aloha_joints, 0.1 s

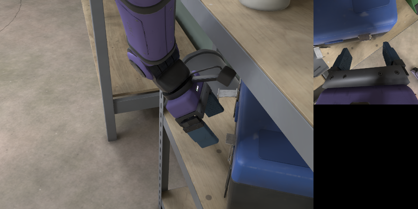R joints 8 83 37 88 55 -57 134, 927 67 706, 55 -31 -77, -49 -87 0, 82. Camera 696 -379 1170, 20 74 -64, 97 -25 0
[0.135, 1.449, 0.645, 1.542, 0.966, -0.996, 2.341, 0.87]

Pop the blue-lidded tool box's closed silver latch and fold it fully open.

[0.132, 1.474, 0.637, 1.499, 0.963, -0.976, 2.324, 0.60]
